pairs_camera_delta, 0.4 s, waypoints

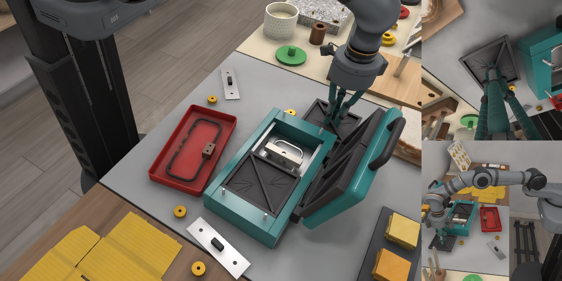R 320 -56 855, -1 64 76, -32 72 -61, 13. Base. Camera 647, 1 -64 -77

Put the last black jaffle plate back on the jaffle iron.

position x=-11 y=-47 z=-68 rotation rx=+0.0 ry=-0.1 rz=+0.0 grip=-6
